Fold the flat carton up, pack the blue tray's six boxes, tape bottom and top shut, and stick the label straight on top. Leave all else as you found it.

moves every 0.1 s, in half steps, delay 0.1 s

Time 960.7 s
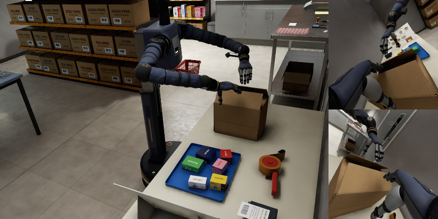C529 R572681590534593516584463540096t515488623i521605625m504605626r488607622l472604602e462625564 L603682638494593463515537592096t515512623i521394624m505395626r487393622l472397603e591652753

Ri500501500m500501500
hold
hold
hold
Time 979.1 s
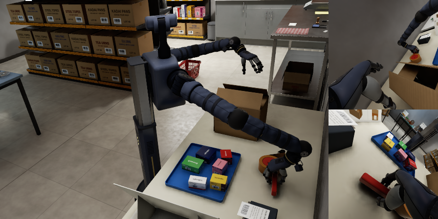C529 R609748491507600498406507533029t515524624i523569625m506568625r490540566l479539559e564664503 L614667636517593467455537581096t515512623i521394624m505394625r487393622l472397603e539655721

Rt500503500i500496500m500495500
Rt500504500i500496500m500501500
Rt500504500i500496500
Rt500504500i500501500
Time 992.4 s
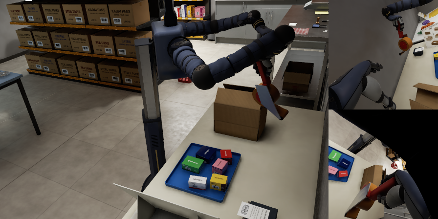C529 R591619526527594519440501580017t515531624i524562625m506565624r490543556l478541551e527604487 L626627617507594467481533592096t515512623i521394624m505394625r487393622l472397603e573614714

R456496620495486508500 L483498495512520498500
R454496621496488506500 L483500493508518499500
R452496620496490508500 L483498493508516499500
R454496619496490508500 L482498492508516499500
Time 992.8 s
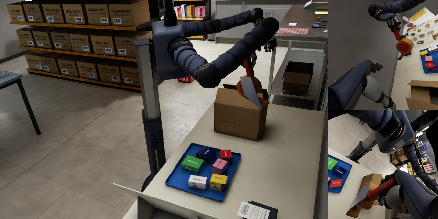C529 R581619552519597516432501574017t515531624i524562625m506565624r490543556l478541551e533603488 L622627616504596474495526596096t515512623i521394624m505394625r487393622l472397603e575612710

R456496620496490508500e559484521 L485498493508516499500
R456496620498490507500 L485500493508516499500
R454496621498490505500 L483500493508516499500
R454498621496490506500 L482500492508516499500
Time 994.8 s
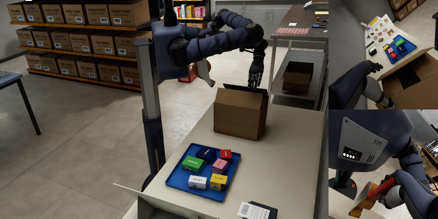C529 R545628645496600503413495549017t515531624i524562625m506564624r490543556l478541551e590588559 L609677610500600500545500590096t515512623i521394624m505394625r487393622l472397603e577627693

R499502503
hold
L498498501
hold
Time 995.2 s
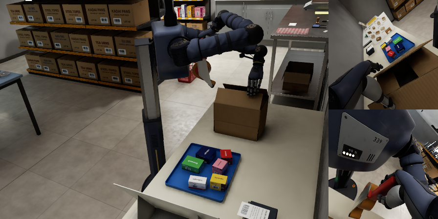C529 R545630646496600503412495548017t515531624i524562625m506564624r490543556l478541551e590589560 L609683610500600500546500589096t515512623i521394624m505394625r487393622l472397603e576632692

hold
L500508500t500492501i500508501m499509500r500509500l500507504
Rt501518495m500491497 L500518500t500489501i500512501m499512500r500512500l500510505
L499522498t500487501i500513500m500512500r500512500l500510504
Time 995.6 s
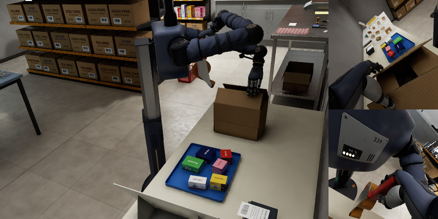C529 R545630646496600503412495548017t515531624i524562625m506564624r490543556l478541551e590589560 L609685610500600500546500589088t515505624i521402625m504402625r487402622l472404607e575633692

L499524498t500497501i500500501m500499500r500504500l500501500
L498530501t500496501i500498501m500496500
L498536501t500492500i500504500m500502500r500501500l500499500
L500540500i500508500m500506500r500505500l500503502
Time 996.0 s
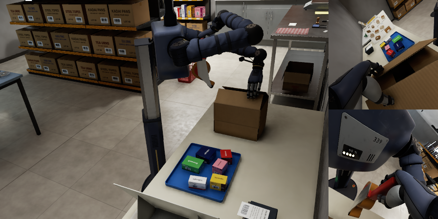C529 R545630646496600503412495548017t515531624i524562625m506565625r490543556l478541551e590589560 L609690610500600500546500589080t515498625i521405626m504403625r487406622l472405607e575636691

L500544500t500495500m500504500
L500546500500500500500t500494500i500504500m500504500r500502500e494516494
L501546502t500493500i500504500m500504500e494514494
L501536502t500493500i500505500m500504501
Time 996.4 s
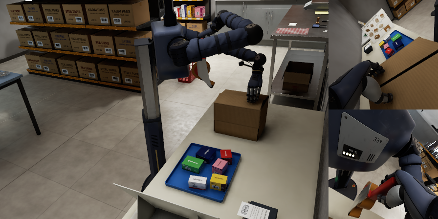C529 R544629646496600503412495548017t515531624i524562625m506565625r490543556l478541551e590589560 L609697610500600499546500589066t516491625i521412626m504409625r487410622l472409608e574639689

Lt500492500i500505500m500505500
Lt500491500i500506500
Lt500493500i500504500
R506504498t503522492i499489496m500489495 Lt499497500i500502500m500501500
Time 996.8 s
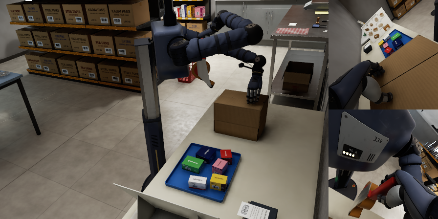C529 R544630646496600503412495548017t515531624i524562625m506565625r490543556l478541551e590589560 L609698610500600500546500589063t516490625i521413626m504413625r487410622l472409608e573639688

R515542495501502502500t504529488i498485495m499485493 Lt499499500i500501500m500499500
R524582491t504531487e505544485 Lt499501500
R529590487501502502500t503532486i497483494m499484493e504548477 Lt500502500i499500500
R531578485501500504500e503550478 Li500499500m500498501
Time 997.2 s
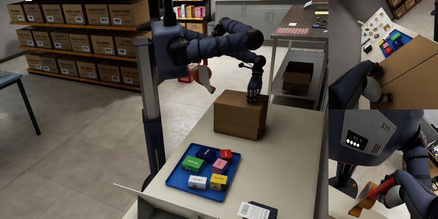C529 R548644644495600503413494549016t516532624i524562625m506564624r490543556l478541551e591597557 L609698610500600500546500589063t516491625i521413625m504413625r487410622l472409608e574639689

R532566482501500502500e500542477 Lt499502500
R532556482499500498500 Lt499503500
R532530482493500488500
R534506481487500477500
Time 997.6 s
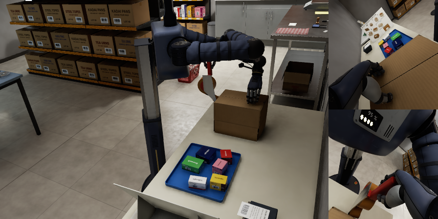C529 R555656640498600501413497549016t516531624i524562625m506563624r490543556l478541551e591603553 L609698609500600500546500589064t516492625i521413625m504413625r487410622l472409608e574639689

R532496482483500472500 Lt499503500
R531496485483500472500
R524496489489500481500
Rt501528488i496478492 Li500499500
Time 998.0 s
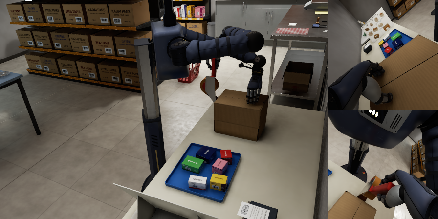C529 R560655638513599493414515549017t517534624i525566626m506566625r490543556l478541551e591596555 L609698610501600500546500589064t515491625i521412625m504413625r487410622l472409608e574639689

hold
hold
R506494498495500491500
R506492498491500488500
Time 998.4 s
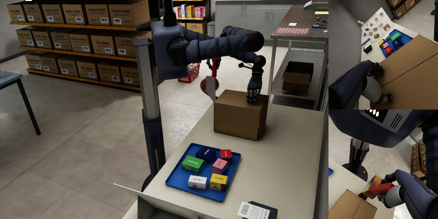C529 R560655637514599492414516549017t516534624i524567626m506566625r490543556l478541551e591595555 L609698610500600500546500589064t515492625i521412625m504413625r487410622l472409608e574639689

Ri497476491m499481492
R507496495495502491500
hold
R508498497
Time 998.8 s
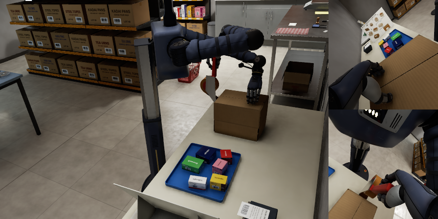C529 R560654637515598491415518549017t516534623i524567627m505567625r490543556l478541551e591594556 L609698610501600500545500589064t515492625i521412625m504413625r487410622l472409608e574639689

R508496497t501526489
R506484498e496472508
R506470498e495464508
R508462497
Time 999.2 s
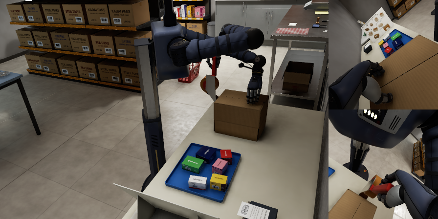C529 R560652637515598491415518549017t516534623i524567627m505566625r490543556l478541551e590593556 L609698610500600500546500589064t515492625i521412625m504413625r487410622l472409608e574639689

R509462497
R518468491499500498500
R529476485501500504500
R536480481503500508500
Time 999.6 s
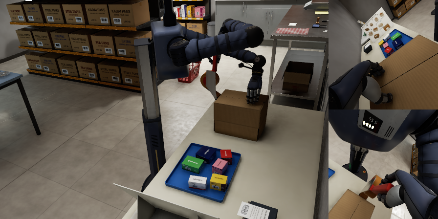C529 R563645636512599493414514549017t516534623i524567627m505566625r490543556l478541551e590591552 L609698610501600500545500589064t515492625i521412625m504413625r487410622l472409608e573639689

R537482478505500509500
R539486477505500509500
R541492479506500511500
R541496479507500512500e495518474
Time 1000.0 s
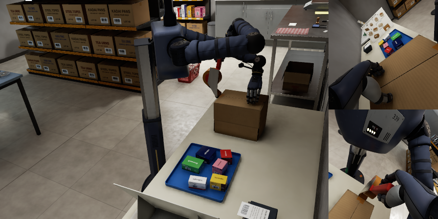C529 R569642632501600500413501549017t516534624i524566626m505566625r490543556l478541551e589597545 L609698610501600500546500589064t515492625i521412625m504414625r487410622l472409608e573639689

R539498479507500514500e494514479
R539500479507500514500e496520482
R539502477507500514500
R539502477507500512500
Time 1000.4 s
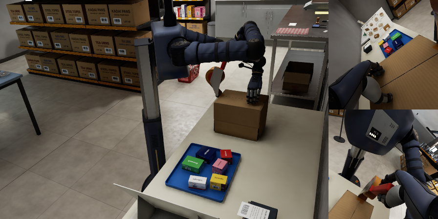C529 R576642628488599507414486549017t516533624i524565626m505565625r490543556l478541551e588602540 L609698609500600500546500589064t515492625i521412625m504414625r487410622l472409608e574639689

R537504480506500511500
R536502481
R532500484
R520502491
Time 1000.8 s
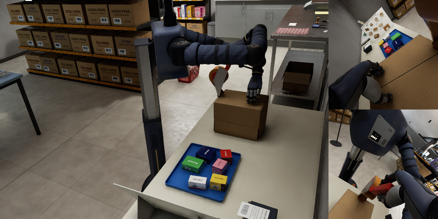C529 R582642625483598510415480549017t516533624i524565626m505565625r490543556l478541551e587606538 L609698609500600500546500589064t516492625i521412625m504414625r487410622l472409608e574639689

R509502497
hold
hold
R516504492
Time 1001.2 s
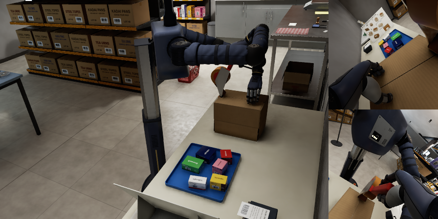C529 R584642624483598510415481549017t516533624i524565626m505565625r490543556l478541551e587606538 L609698609500600500546500589064t515492625i521412625m504414625r487410622l472409608e574639689

R532506484t500528489i496477491
R539506479e500496500
R539508479e499496498
R539508479e500498500
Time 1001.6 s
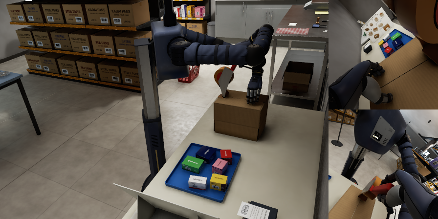C529 R590642621483598510415480549017t515533624i522565626m505565625r490543556l478541551e587606538 L609698609500600500546500589064t515492625i521412625m504414625r487410622l472409608e573639689

R536510483e500502500
R526510489e501500502
Re501498502
hold
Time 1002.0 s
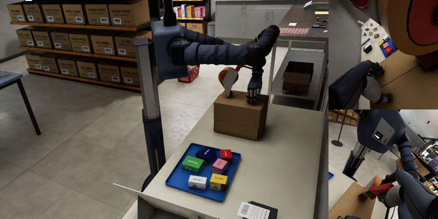C529 R595642618482598511415479548017t515533624i522566626m504565625r490543556l478541551e587606538 L609698609501600500546500589064t515492625i521412625m504414625r487410622l472409608e573639689

R504508499497500497500
R500504500t500527489i498475490m501483492
R481482513496500495500
R459454528495500493500 L502512506
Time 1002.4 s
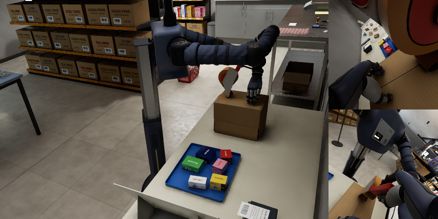C529 R594642618482598510415479549017t515533624i522565626m506565625r490543556l478541551e587606538 L609698609500600500546500589064t515492625i521412625m504414625r487410622l472409608e573639689

R441434536495500491500i498478491e502454510 L504496511
R433426539494500489500t504529488i498481492e500444513 L507480521
R431428533494500489500t508529488e499444515 L512466538t500502500i500499500m500499500
R436438523495500491500e496450512 L510462558
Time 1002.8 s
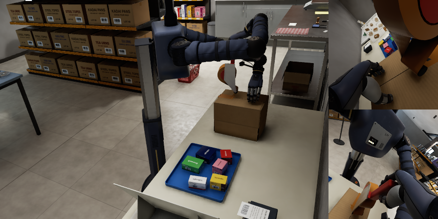C529 R582629625489599506414488549015t510532624i523561625m507564625r490543556l478541551e587597540 L611696612500600500546500589068t515494625i521412625m504411626r487410622l472409608e574638690

R458462502499506496500 L510474579
R484484480500514500500 L509488590
R508496463501530502500t508530487 L505496577e483492559
R521498458501546502500 L495494557
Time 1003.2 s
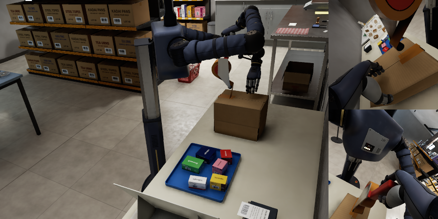C529 R575622625493600504417492556016t511531624i523561625m507563625r490543556l478541551e585591538 L613691630500600500545500589069t515495625i521411625m504411625r487410622l472409608e572636703

R527498456501556502500 L488492538
R526496459500558500500e451492424 L484492527
R526496461500558500500 L483492523
R529496464498560501500t508531488 L483492523
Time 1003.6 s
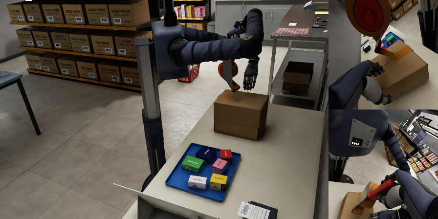C529 R582622614495600507452491587016t512531624i522561625m507563625r490543556l478541551e574590518 L610689638500600500546500589069t515495625i521411625m504411625r487410622l472409608e568635713

R529496464498560501500 L485492523
R529496464500558500500 L486492520
R529496462500558500500e449492454 L485492518
R529496462500560500500e450486461 L483492519
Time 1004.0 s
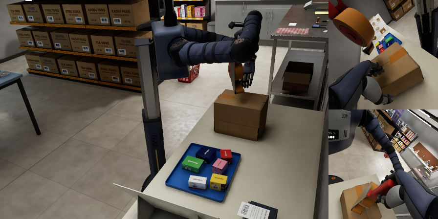C529 R589622607498600508494492600016t515530625i522561625m507562624r490543556l478541551e563589507 L607687643500600500546500589069t515495625i521411625m504411625r487410622l472409608e566634718

R528494464500560500500t505532486m499487493 L484492521
R528496464500558500500 L484492521
R530498466498558501500 L483492519
R533498467498558501500 L483492519
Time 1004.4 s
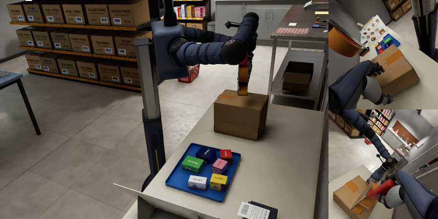C529 R595622600500600508533493594016t515531624i522561625m507562624r490543556l478541551e556588502 L604686647500600500546500589069t515495625i521411625m504411625r487410622l472409608e564634722

R533496467500560500500 L483492517
R532496465500560500500 L485494516
R533498467497560499500e491486499 L483494512
R534500471497560499500e497480503 L481494511
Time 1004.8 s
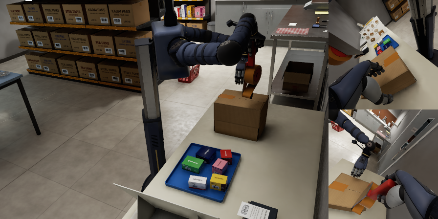C529 R603622591503600506574494567016t515531624i522562625m507562624r490543556l478541551e551586499 L600684650500600500546500589069t515495625i521411625m504411625r487410622l472409608e560633727

R537502472498558501500 L480496509
R539504473498558501500 L481496507
R544506475497560499500 L481496500e493492511
R548506479499560498500 L478498497500502500500
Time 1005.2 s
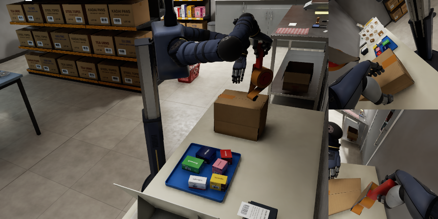C529 R611623586504600503594495534016t515531624i522562625m507562624r490543556l478541551e552584501 L596683652500600500546500589069t515495625i521411625m504411625r487410622l472409608e558633730

R551510482499560498500 L476500492
R557516486498560501500 L474504482
R571526498498558501500e559478564 L469510460
R589538510498556501500e570480581 L464518436
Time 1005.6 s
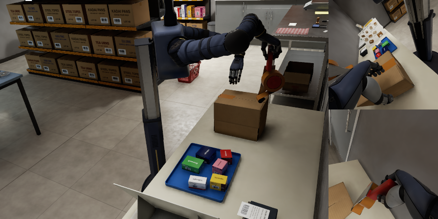C529 R625628582505600501599496485016t515531624i522562625m507562624r490543556l478541551e564579512 L590684647500600500546500589069t515495625i521411625m504411625r487410622l472409608e558633730

R601548525497552499500e580494597 L460524414
R598558535497544499500e580512603 L461528405
R565570534497530497500e562524582 L468540424
R525578529496518495500e541530555 L479548452
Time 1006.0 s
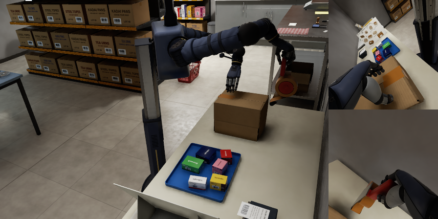C529 R643638587504600498590496456016t515531624i522562625m507562624r490543556l478541551e576579527 L583689630500600500547500589069t515495625i521411625m504411625r487410622l472409608e562637722

R488578526499510496500e527530533 L488550479
R468568524502504499500e516528515 L494544494
R463540522509500512500e505516502 L496528499
R466510519513498525500
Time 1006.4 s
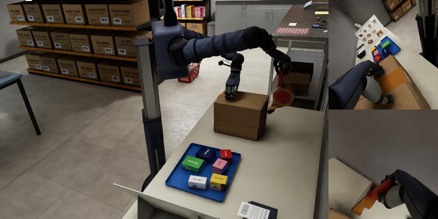C529 R640655593502600499587498450016t516531624i522562625m507562624r490543556l478541551e583586535 L581698626500600500546500589070t515496624i521411625m504412625r487410622l472409608e563642717

R470496517517500530500
R474498516518500532500 Lm500498501
R483498511512500521500t504532487m499489496 Lt499499500
Lm500497501
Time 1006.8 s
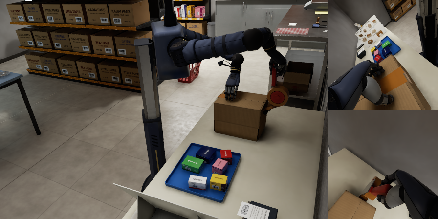C529 R634654596484598509585518451017t516532624i523564625m507564624r490543556l478541551e582587534 L581698625500600500546500589070t516496624i521411625m504412625r487410622l472409608e563642717

Rt503530488m499485494
hold
R498496505503498508500 Lm499496501
R502490512506498511500
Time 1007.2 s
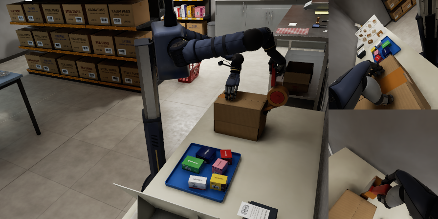C529 R634654596484598509585518451017t517532624i523564625m507564624r490543556l478541551e583587534 L581698625500600500546500589070t516496624i521411625m504412625r487410622l472409608e563643717

R504484518509500514500
R501488515 Lt498499500
R497494510505498509500t502528488m499482492 Lm499495501
Li499500500
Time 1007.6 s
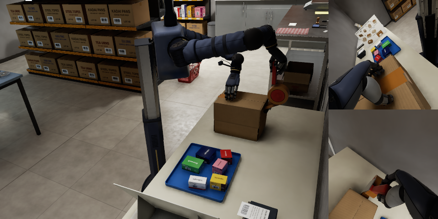C529 R635652598481598510585521452018t517533624i523565626m507566625r490543556l478541551e583587535 L581698626500600500546500589070t515496624i521411625m504412625r487410622l472409608e563643717

hold
R497496503
R497482503
R497468503 Lm499495502
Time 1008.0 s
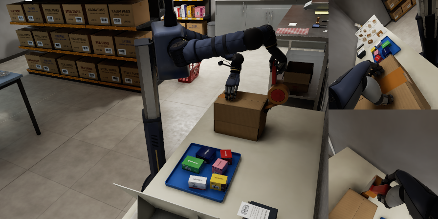C529 R635651598481598510585521452018t517533624i523565626m507566625r490543556l478541551e583586535 L581698626500600500546500589070t515496624i521410625m504412625r487410622l472409608e563643717

R496462506 Lm499494502
R493462505t501527489
R484466510501500504500 Lt498500500i501500500
R474474516499500498500e496478506
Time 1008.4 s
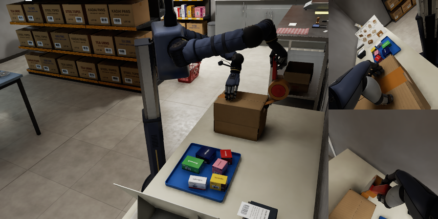C529 R634643599483598510585520451018t517533624i523565626m507566625r490543556l478541551e582583535 L581698626500600499546501589069t515495624i521411625m504411625r487410622l472409608e563643717

R467480520496498495500e496476508
R466482523495498493500e497480510
R464488524495500491500e498484513 Lt497501500
R463494522494500489500e500484517 Lm500495501
